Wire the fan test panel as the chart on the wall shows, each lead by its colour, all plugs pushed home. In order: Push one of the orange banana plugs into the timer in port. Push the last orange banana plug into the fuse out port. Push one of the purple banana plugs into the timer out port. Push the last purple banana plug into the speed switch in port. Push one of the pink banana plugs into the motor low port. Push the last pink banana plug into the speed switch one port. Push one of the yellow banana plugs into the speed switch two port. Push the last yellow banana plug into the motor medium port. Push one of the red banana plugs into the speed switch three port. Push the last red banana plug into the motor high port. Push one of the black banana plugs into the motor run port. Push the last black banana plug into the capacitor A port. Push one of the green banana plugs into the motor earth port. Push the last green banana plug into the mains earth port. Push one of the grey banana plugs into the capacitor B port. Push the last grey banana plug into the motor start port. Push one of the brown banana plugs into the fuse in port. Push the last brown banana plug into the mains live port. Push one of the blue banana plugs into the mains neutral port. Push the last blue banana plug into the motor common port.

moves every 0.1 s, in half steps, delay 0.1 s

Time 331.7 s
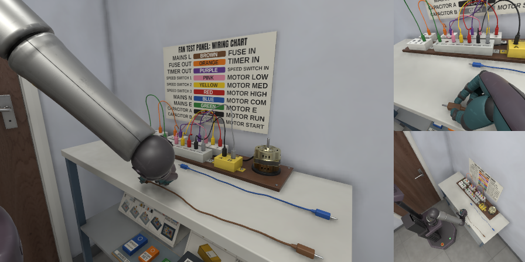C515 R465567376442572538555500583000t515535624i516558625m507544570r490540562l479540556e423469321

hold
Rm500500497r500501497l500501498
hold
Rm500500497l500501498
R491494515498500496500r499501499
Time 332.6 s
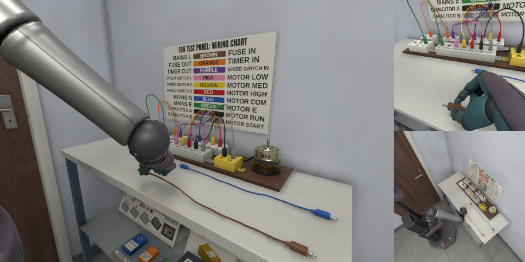C515 R463563382447577536555499584001t515535624i516558626m507544563r490542557l478542551e415466323

R426460644476498456500r500501499
R426460642476498456500
R428462634477500458500
R433464627479500458500
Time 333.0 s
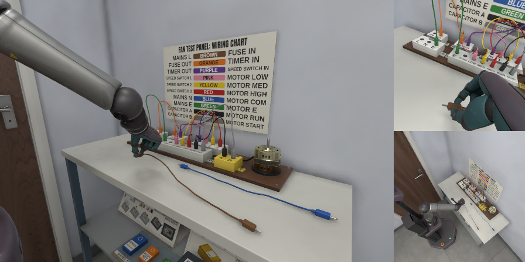C515 R452558405467592522553499585001t515535624i516558626m507545562r490543556l478542551e399462326

R440466617483500462500
R444468612485498465500
R445470608485498467500
R442470612483498464500
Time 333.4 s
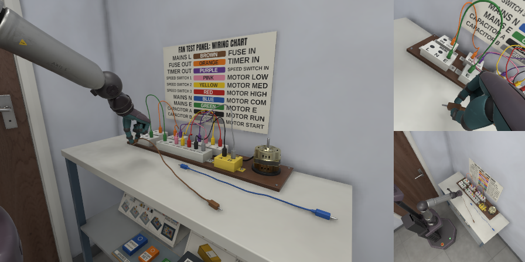C515 R442553425488599510552497585001t515535624i516558626m507545562r490543556l478542551e395462329

R440468617481500462500
R437466629479500458500
R432464639478500456500
R434462645478500452500
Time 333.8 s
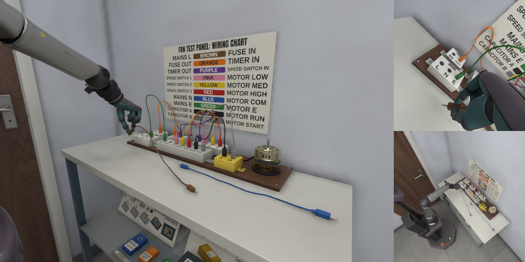C515 R432548445509600499550497587001t515535624i516558626m507545562r490543556l478542551e395464341

R439458647476500450500
R474448638476498450500
R519436626478498452500
R565428608480496454500
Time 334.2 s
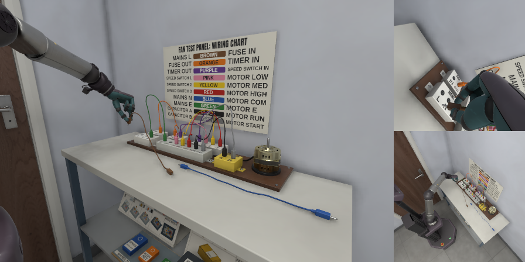C515 R423541469536592485548495588001t515535624i516558626m507545562r490543556l478542551e391473365

R593426592482496456500
R600458579481496458500
R597504568483496462500
R572560548488498473500
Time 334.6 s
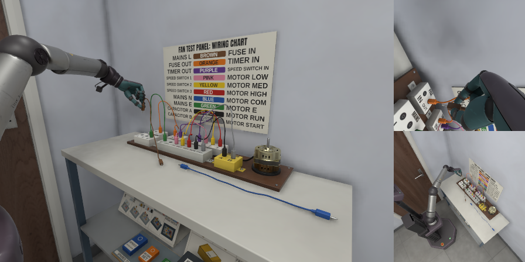C515 R436530487558578476545494589001t515535624i516558626m507545562r490543556l478542551e391488384

R542600526493498485500t502512497
R517606507496500496500
R504594498496502500500
R502570498
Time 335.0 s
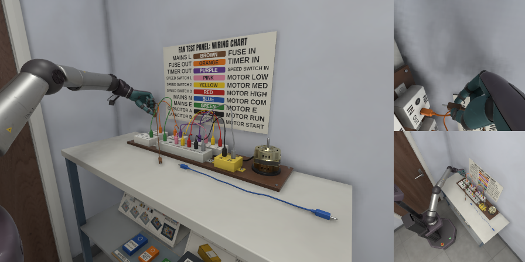C515 R445542493567569472544494590001t515535624i516558626m507545562r490543556l478542551e392499393

R500552498498502500500
R500530496
R500514496
hold
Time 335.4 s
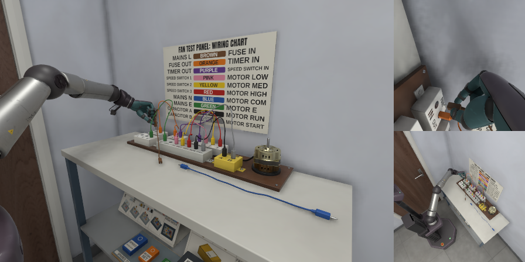C515 R445553493566568470545496589001t515535625i516558626m507545562r490543556l478542551e391502395

hold
hold
hold
hold
hold
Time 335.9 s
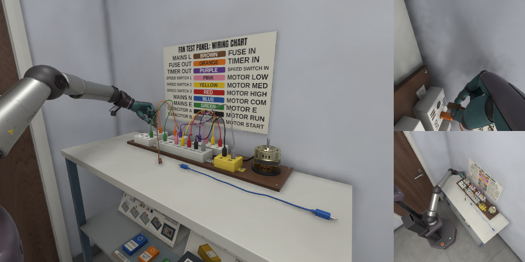C515 R446554493566568470545496589001t515535625i516558626m507545562r490543556l478542551e391502396

R502496496
hold
hold
hold
R501502494
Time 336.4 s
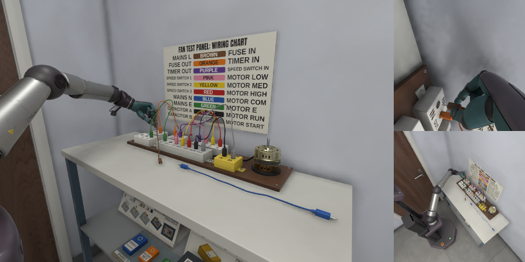C515 R446553493566568470545496589001t515535625i516558626m507545562r490543556l478542551e391502395

R501506492
R501510494
R500512496
R500514498
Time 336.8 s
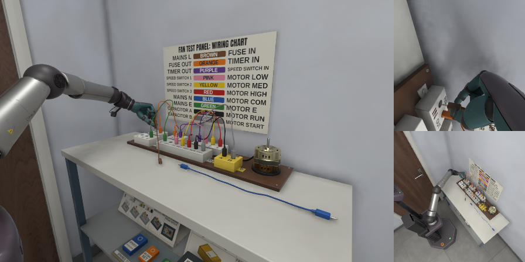C515 R446555492566568470545496589001t515535625i516558626m507545562r490543556l478542551e391502395

R500514498
hold
R502506496
R502504496
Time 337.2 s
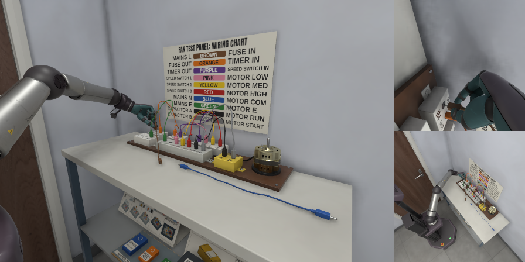C515 R446556493566568470545495589001t515535624i516558626m507545562r490543556l478542551e391502396

hold
hold
hold
R500506496t504519493i504480492m500500501r499500501l501499501
R501510494t505529487i506471485
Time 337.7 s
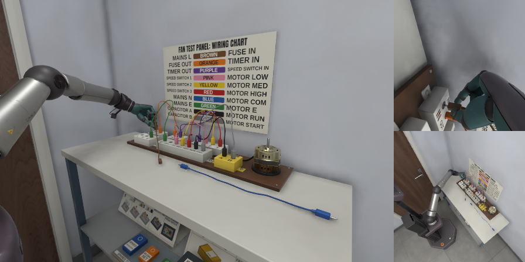C515 R446557493567568470545495589001t515536624i516558626m507545562r490543556l478542551e391502396

Rt505529486i505470484
R501510494t505529486i503469483
Ri506469484r500501499l500501499
Ri506470485
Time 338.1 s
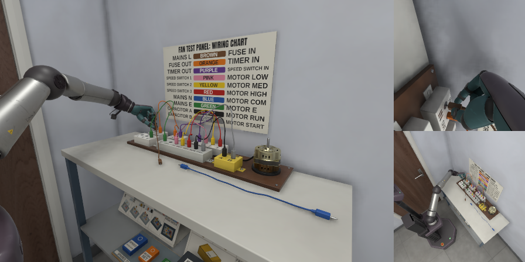C515 R446558492567568470545495589000t515537624i516557625m507545563r490542557l479541552e391502396

R500504496500502502500
hold
hold
hold
